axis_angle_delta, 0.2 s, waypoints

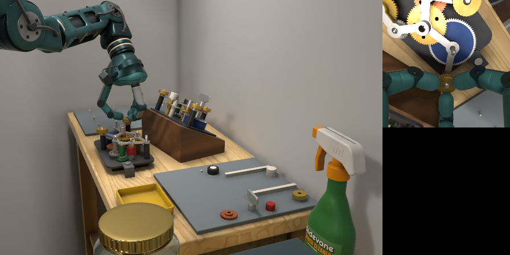R 314 276 65, 1 0 -100, -64 77 0, 19, tips 0 -17 136, 16 9 136, -15 9 136. Base. Camera 458 -701 379, 1 95 -32, 100 -1 1

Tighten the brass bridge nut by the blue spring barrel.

position: 0.0 0.0 0.2; rotation: -0.01 0.02 1.00 13.2; gripper: 2.2; thumb: 0.0 -0.1 0.1; index: 0.1 0.1 0.1; middle: -0.2 0.1 0.1
base: 0.0 0.0 0.0
